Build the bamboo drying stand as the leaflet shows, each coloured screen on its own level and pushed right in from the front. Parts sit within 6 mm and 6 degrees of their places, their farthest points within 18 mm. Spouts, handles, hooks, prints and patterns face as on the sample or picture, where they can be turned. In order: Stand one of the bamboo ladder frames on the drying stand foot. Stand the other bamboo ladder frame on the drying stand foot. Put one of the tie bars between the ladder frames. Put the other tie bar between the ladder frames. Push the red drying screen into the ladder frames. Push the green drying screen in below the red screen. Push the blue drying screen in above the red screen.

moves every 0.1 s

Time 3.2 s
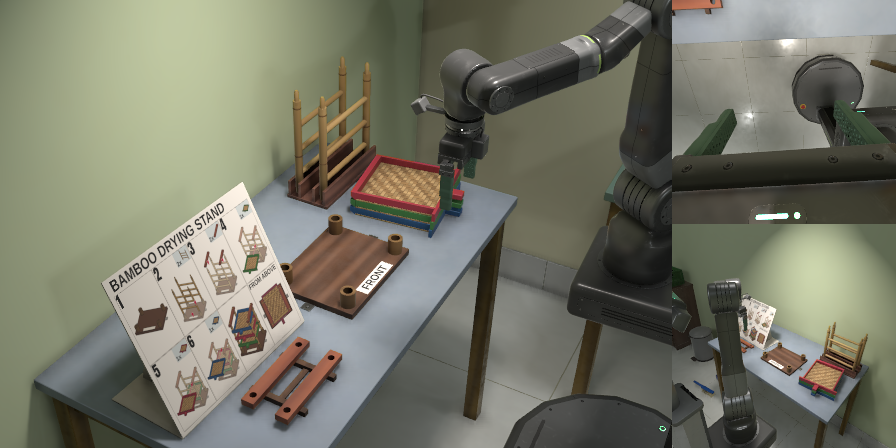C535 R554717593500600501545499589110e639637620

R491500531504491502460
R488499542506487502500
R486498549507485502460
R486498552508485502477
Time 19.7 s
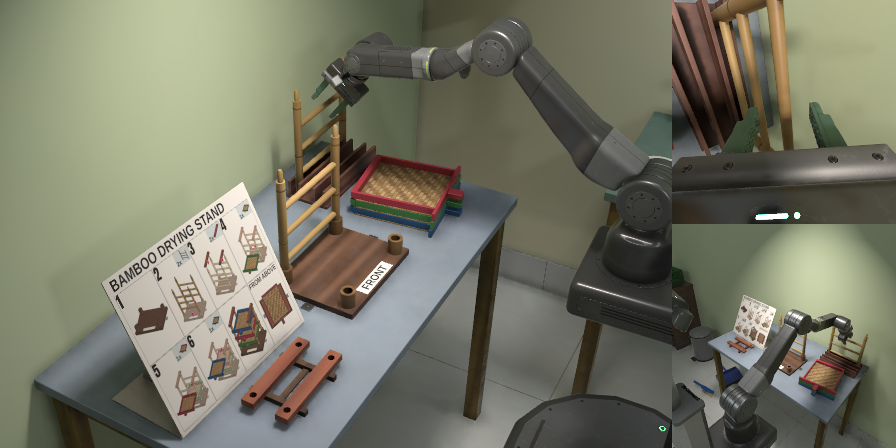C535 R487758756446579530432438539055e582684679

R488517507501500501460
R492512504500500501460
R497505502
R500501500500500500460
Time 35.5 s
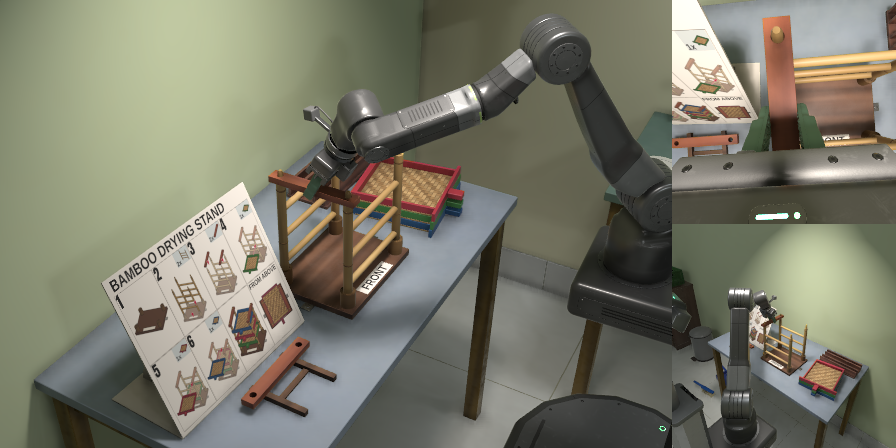C535 R485740628459588524549500587028e595657617

R501503501500500500500
R501500501500500500521
R501499501
hold
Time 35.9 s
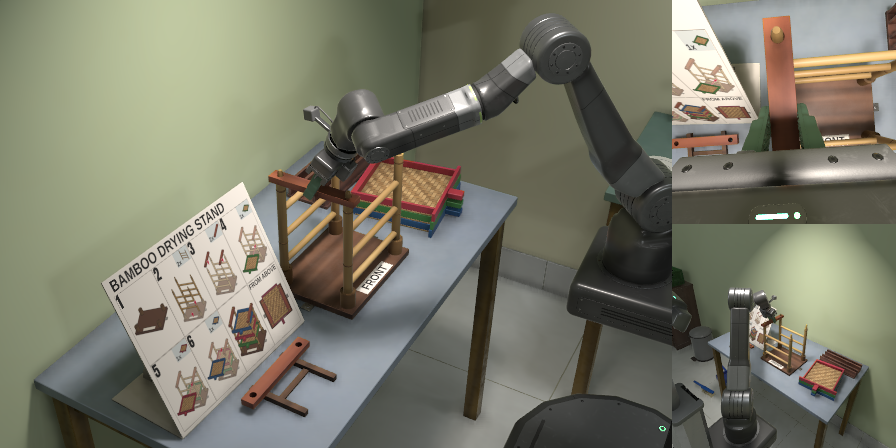C535 R485740628459588524549500587028e595657617

hold
hold
hold
hold
hold
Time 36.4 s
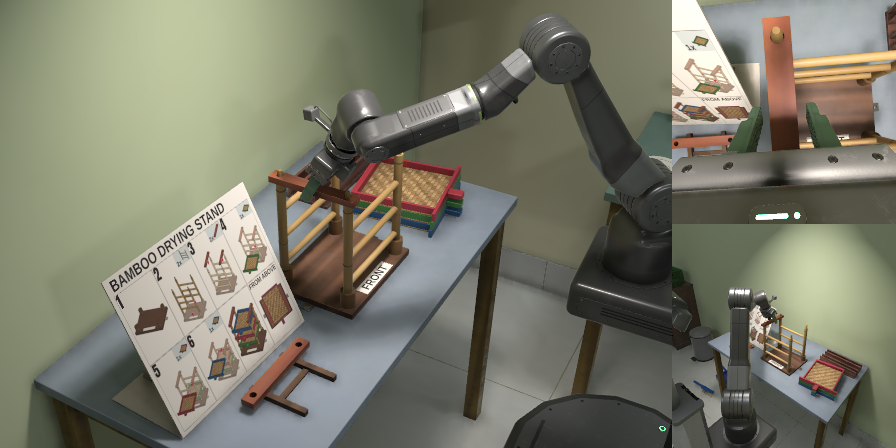C535 R485740629459588524549500587049e595657617

R505492498
R508485496500500500508
R512476494
R512473492500499500500
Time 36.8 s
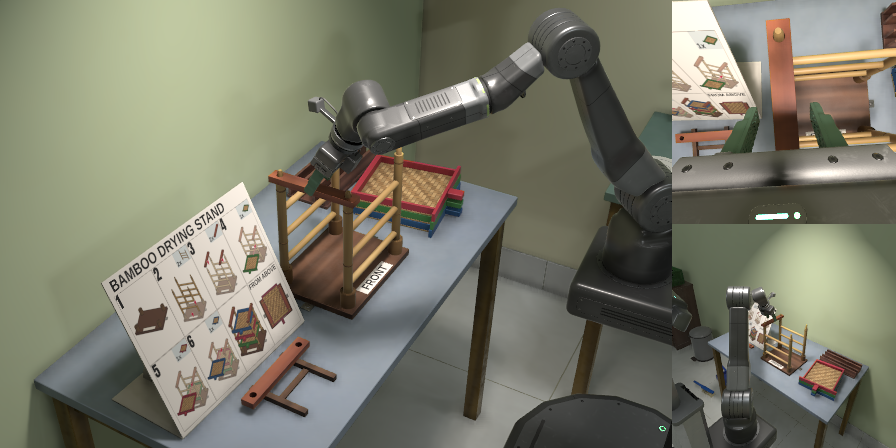C535 R488733626459588524549499587057e599654617

R504478485500494500500
R492485477500489500500
R482492468500483500500
R477497462500479500500
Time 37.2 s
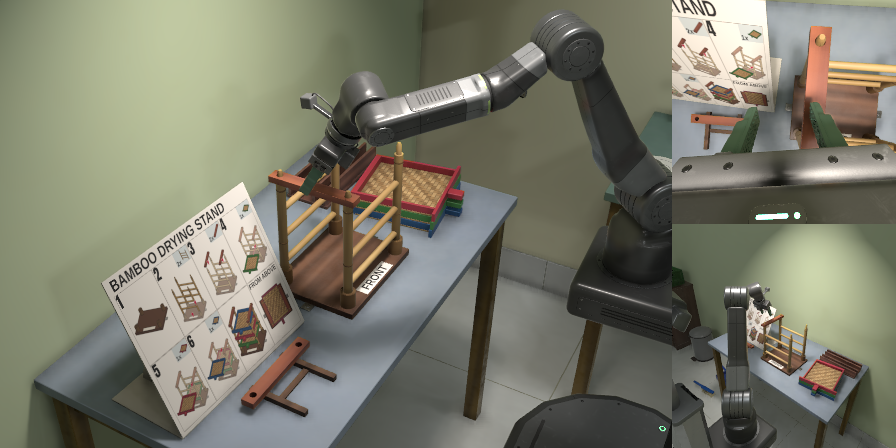C535 R485728617456588517535499594057e599654614

R476502460500478500500
R477508460500478500500
R479513462500477501500
R481518465499477501500
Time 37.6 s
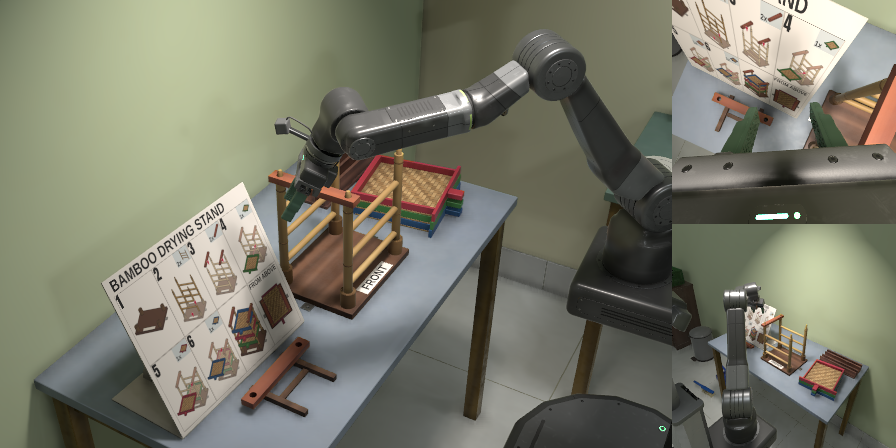C535 R473732598453588500498499600057e592661609

R484524467499477500500
R487530469500478500500
R491537472500478500500
R494542475499478500500
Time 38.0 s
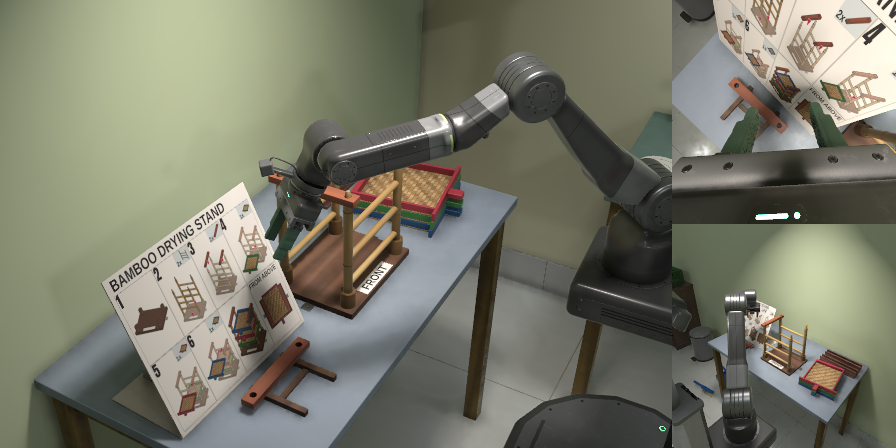C535 R467747585456588484465499594057e583670606

R497546480499478500500
R500548483500479500500
R504549486500480500500
R506550487500481501500
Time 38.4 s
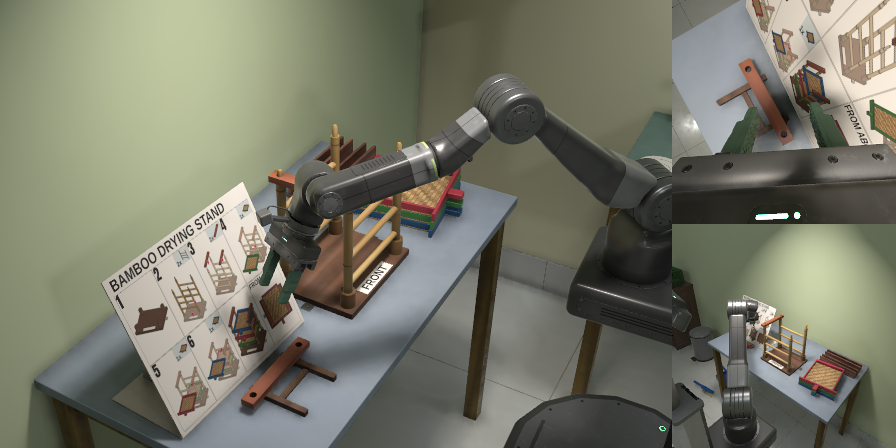C535 R467769577463588472438500579057e575680604

R507550488500481501500
R507550488499481500500
R507547489500482500500
R506542489500483500500
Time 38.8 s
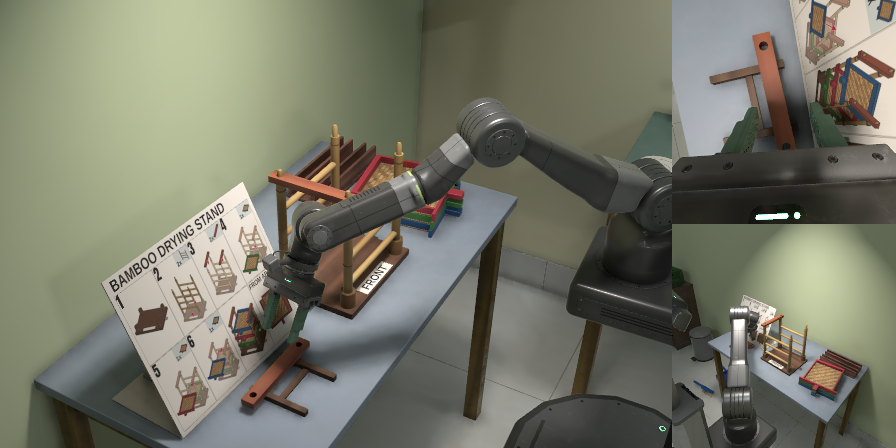C535 R469790572472588463419499559057e568691603

R504530489500487500500
R502519492500491500500
R502508496
R501502499
